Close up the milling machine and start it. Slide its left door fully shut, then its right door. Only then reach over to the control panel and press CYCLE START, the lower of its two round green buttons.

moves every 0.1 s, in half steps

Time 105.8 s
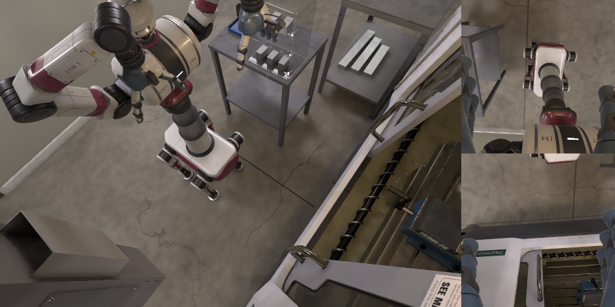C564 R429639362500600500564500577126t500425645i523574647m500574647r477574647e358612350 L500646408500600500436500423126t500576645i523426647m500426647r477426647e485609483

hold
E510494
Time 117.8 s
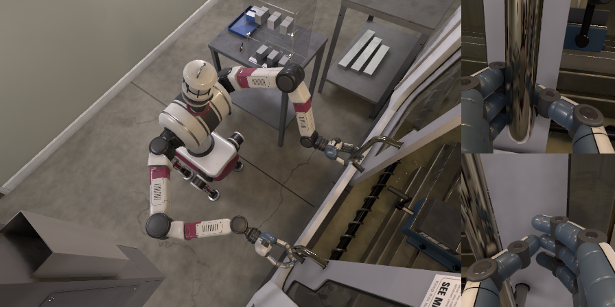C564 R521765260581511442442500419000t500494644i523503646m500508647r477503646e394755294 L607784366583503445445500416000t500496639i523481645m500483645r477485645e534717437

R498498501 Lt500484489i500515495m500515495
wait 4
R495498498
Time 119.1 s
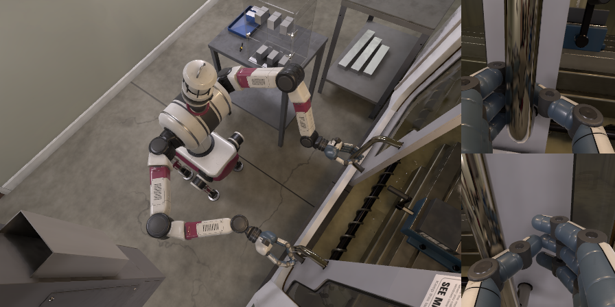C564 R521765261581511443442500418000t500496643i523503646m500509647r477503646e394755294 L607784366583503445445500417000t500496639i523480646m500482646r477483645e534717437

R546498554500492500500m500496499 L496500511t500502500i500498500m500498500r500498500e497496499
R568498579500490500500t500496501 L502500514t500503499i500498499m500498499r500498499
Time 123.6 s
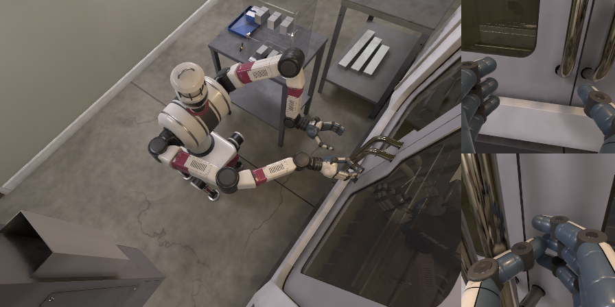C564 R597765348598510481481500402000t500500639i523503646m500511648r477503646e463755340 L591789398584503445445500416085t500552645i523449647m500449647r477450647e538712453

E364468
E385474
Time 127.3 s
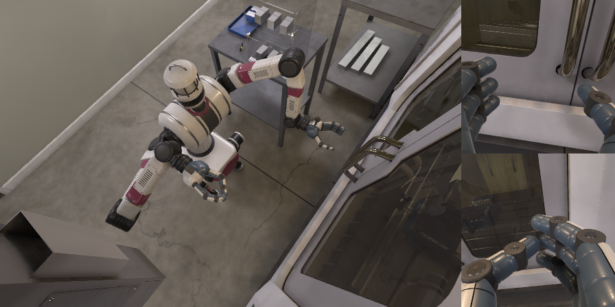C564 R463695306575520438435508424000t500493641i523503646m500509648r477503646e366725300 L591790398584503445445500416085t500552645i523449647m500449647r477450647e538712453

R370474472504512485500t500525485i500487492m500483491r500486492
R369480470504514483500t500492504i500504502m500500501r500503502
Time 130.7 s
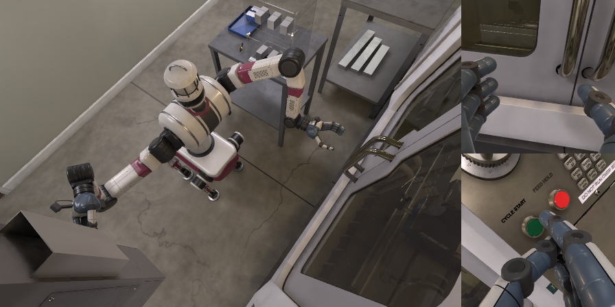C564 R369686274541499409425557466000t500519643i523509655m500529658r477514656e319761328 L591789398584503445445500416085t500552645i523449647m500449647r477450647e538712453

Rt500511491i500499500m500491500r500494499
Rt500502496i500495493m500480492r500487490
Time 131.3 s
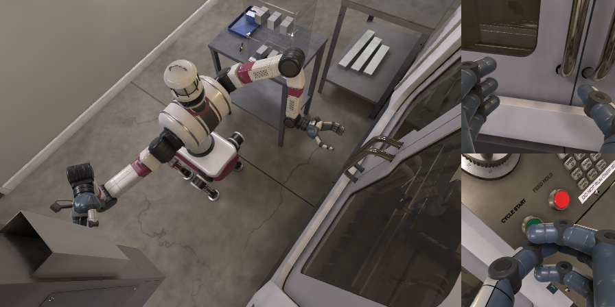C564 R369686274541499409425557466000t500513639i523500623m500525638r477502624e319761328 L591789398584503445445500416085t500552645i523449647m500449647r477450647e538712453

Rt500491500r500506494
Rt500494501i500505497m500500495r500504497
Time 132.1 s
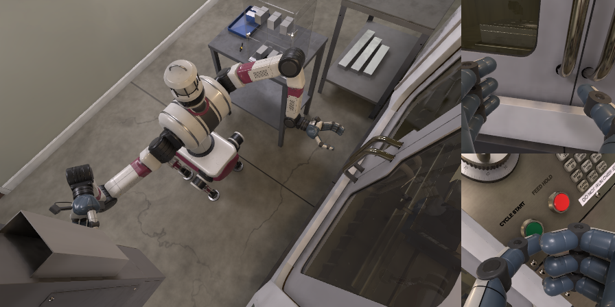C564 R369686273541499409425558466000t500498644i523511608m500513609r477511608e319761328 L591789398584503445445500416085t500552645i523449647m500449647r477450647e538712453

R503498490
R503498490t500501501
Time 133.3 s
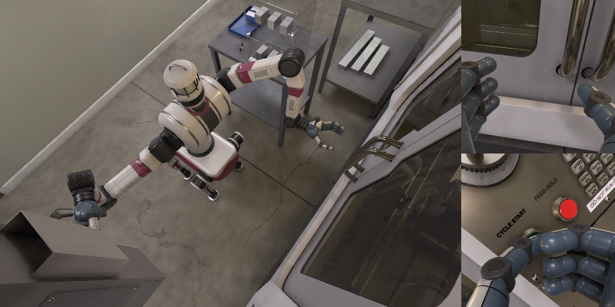C564 R372685268540499409425557466000t500503643i523511608m500511609r477511608e320759326 L591789398584503445445500416085t500552645i523449647m500449647r477450647e538712453

R500502498
Rt500494504
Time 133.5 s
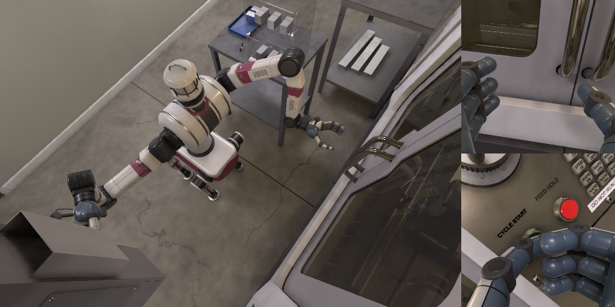C564 R372685268540499409425557467000t500504643i523511608m500511608r477511608e320759326 L591789398584503445445500416085t500552645i523449647m500449647r477450647e538712453

Rt500494504
Rt500494503
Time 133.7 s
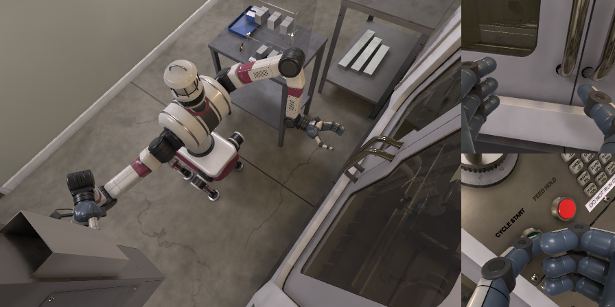C564 R372685268540499409425558467000t500503644i523511608m500511608r477511608e320759326 L591789398584503445445500416085t500552645i523449647m500449647r477450647e538712453

hold
Rt500493503
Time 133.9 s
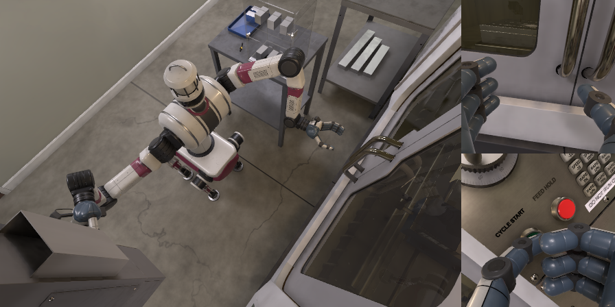C564 R372685268540499409425558467000t500502644i523511608m500511608r477511608e320759326 L591789398584503445445500416085t500552645i523449647m500449647r477450647e538712453

R502500500
R493500507t500493504
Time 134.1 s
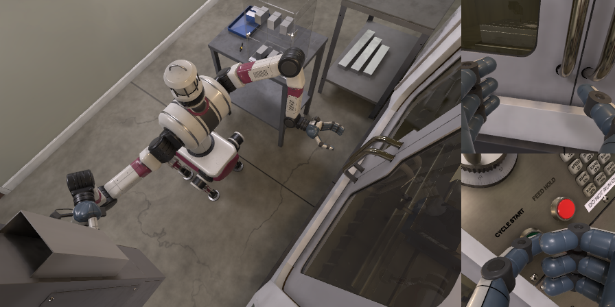C564 R372685268540499408425558467000t500502644i523511608m500511609r477511608e320759326 L591789398584503445445500416085t500552645i523449647m500449647r477450647e538712453

R482502516t500493504
R467504528t500493503
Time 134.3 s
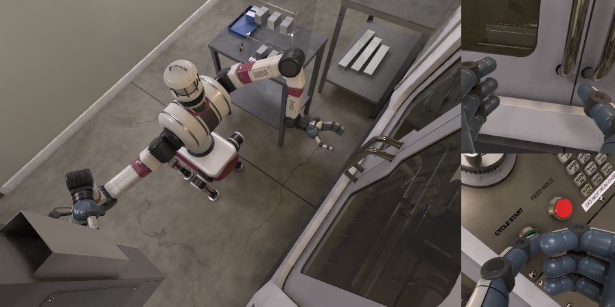C564 R370685269540499409425557467000t500498647i523511608m500511608r477511608e320760327 L591790398584503445445500416085t500552645i523449647m500449647r477450647e538712453

R452506538t500499500
R443508545t500503498
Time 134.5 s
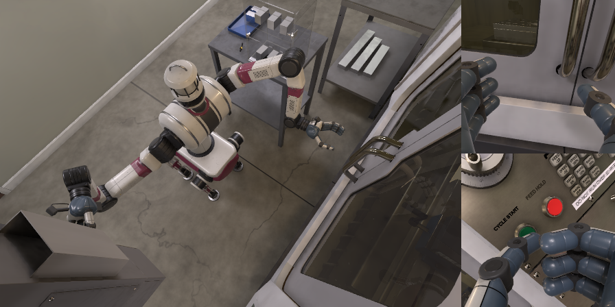C564 R365686273540499409425557466000t500496647i523511608m500511608r477511608e319762329 L591789398584503445445500416085t500552645i523449647m500449647r477450647e538712453

R441514546t500504498
R447516543
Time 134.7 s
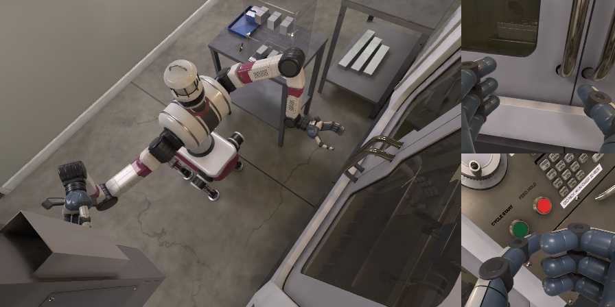C564 R359687278540499409425558466000t500498646i523511608m500511608r477511608e317765331 L591789398584503445445500416085t500552645i523449647m500449647r477450647e538712453

R454516536t500502499e482522534
R467512526e480518535
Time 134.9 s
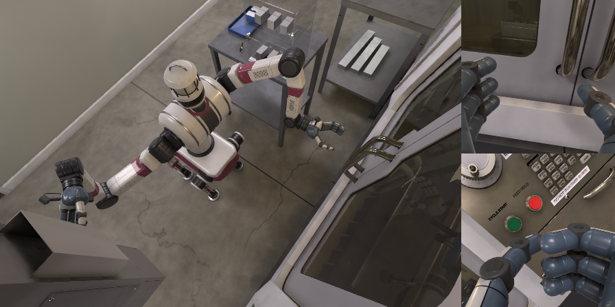C564 R354689282540499409425558466000t500499646i523511608m500511608r477511608e316768334 L591789398584503445445500416085t500552645i523449647m500449647r477450647e538712453

R478508519e484510530
Re490504517
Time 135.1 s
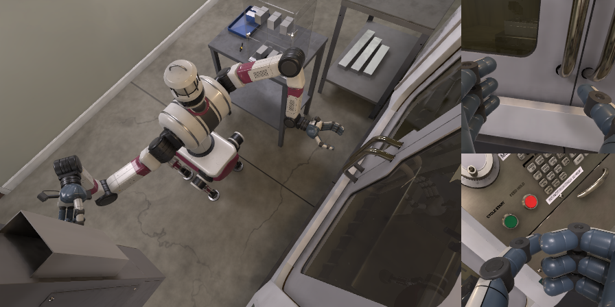C564 R352690285540499409425557466000t500499645i523511608m500511608r477511608e314769337 L591789398584503445445500416085t500552645i523449647m500449647r477450647e538712453

hold
R500500500
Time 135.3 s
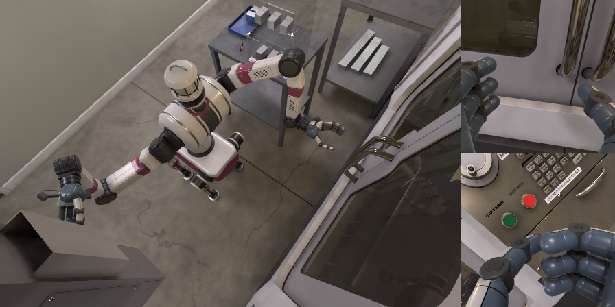C564 R351690285540499409425557466000t500499645i523511608m500511608r477511608e314769338 L591789398584503445445500416085t500552645i523449647m500449647r477450647e538711453

hold
hold
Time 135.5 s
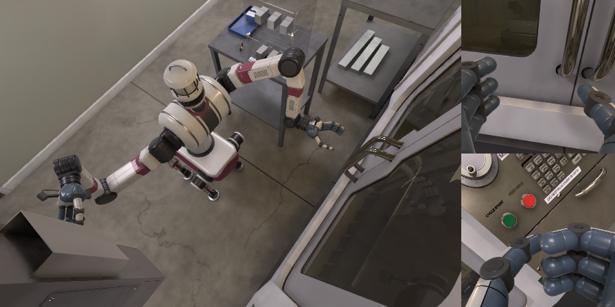C564 R351690285540499409425557467000t500499645i523511608m500511608r477511608e314769338 L591789398584503445445500416085t500552645i523449647m500449647r477450647e538712453

hold
hold
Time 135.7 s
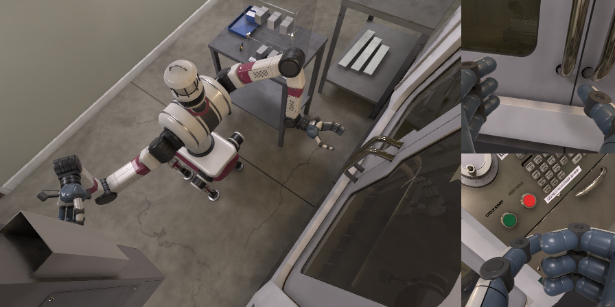C564 R351690285540499409425557467000t500499645i523511608m500511608r477511608e314769338 L591789398584503445445500416085t500552645i523449647m500449647r477450647e538712453

hold
hold
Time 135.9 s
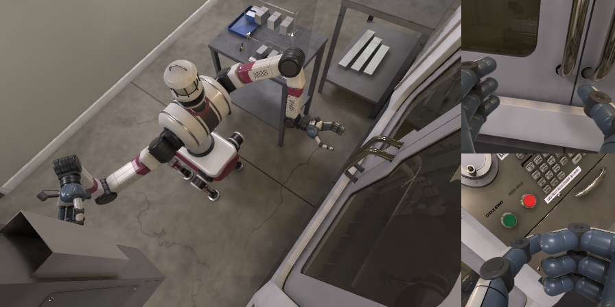C564 R351690285540499409425558467000t500499645i523511608m500511608r477511608e314769338 L591789398584503445445500416085t500552645i523449647m500449647r477450647e538712453

hold
hold
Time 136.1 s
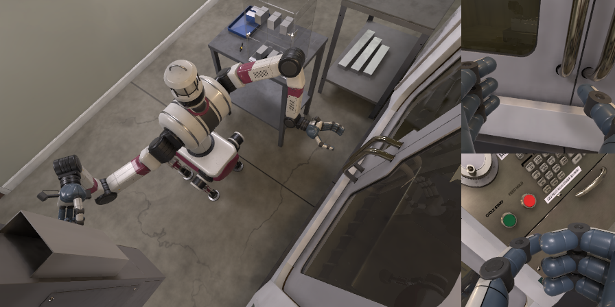C564 R351690285540499409425557467000t500499645i523511608m500511608r477511608e314769338 L591789398584503445445500416085t500552645i523449647m500449647r477450647e538712453

hold
hold
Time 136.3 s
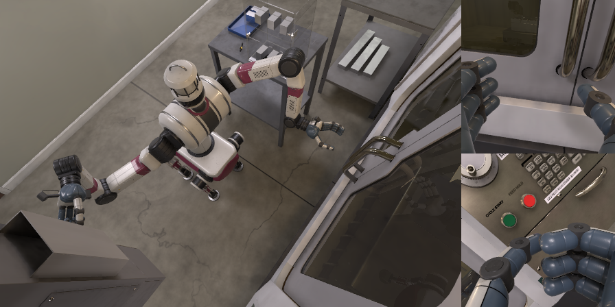C564 R351690285540499409425558467000t500499645i523511608m500511608r477511608e314769338 L591789398584503445445500416085t500552645i523449647m500449647r477450647e538712453

hold
hold
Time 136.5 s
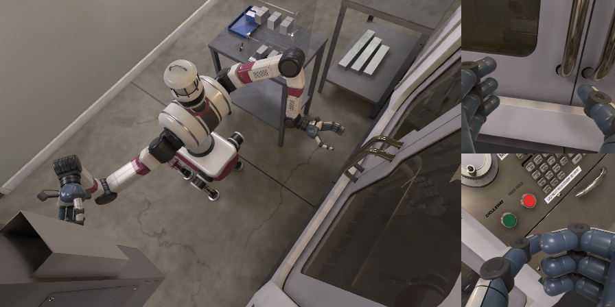C564 R351690285540499409425557467000t500499645i523511608m500511608r477511608e314769338 L591789398584503445445500416085t500552645i523449647m500449647r477450647e538712453

hold
hold
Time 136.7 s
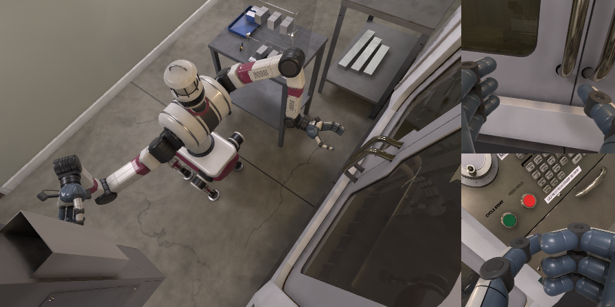C564 R351690285540499409425557467000t500499645i523511608m500511608r477511608e314769338 L591789398584503445445500416085t500552645i523449647m500449647r477450647e538712453

hold
hold
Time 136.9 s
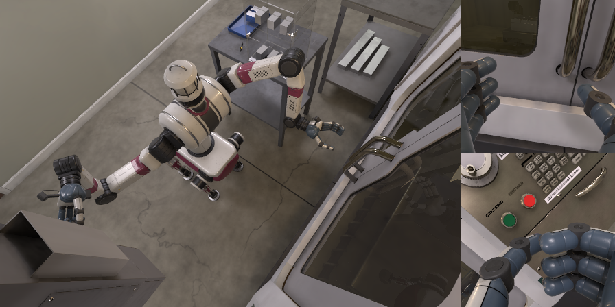C564 R351690285540499409425557467000t500499645i523511608m500511608r477511608e314769338 L591789398584503445445500416085t500552645i523449647m500449647r477450647e538712453

hold
hold
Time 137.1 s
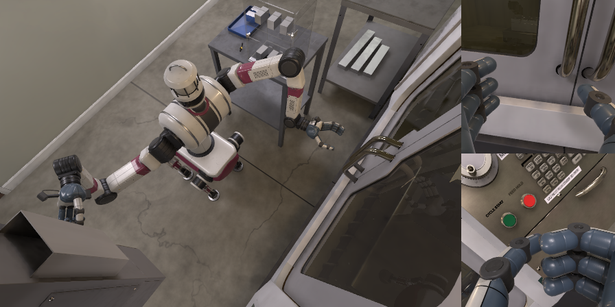C564 R351690285540499409425557467000t500499645i523511608m500511608r477511608e314769338 L591789398584503445445500416085t500552645i523449647m500449647r477450647e538712453

hold
hold
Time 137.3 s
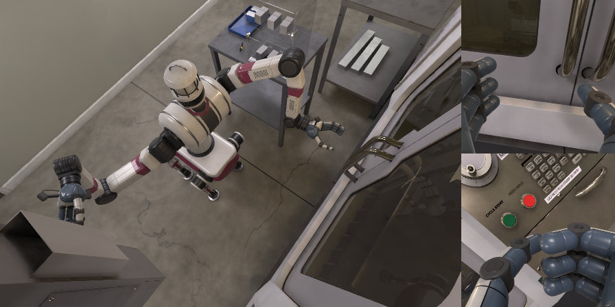C564 R351690285540499409425557467000t500499645i523511608m500511608r477511608e314769338 L591789398584503445445500416085t500552645i523449647m500449647r477450647e538712453

done
